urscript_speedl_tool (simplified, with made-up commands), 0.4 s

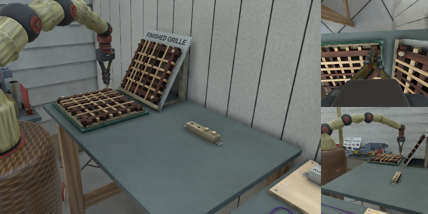R -284 448 1424, 0 100 1, 78 -1 62, 0. Base. Camera 1386, 1 39 92, 100 -2 0

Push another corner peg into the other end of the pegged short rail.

speedl(in_tool([0.000, 0.002, 0.035, 0.00, 0.00, 0.00]), a=5)
rq_move(255)
set_base([0.000, 0.000, 0.000])
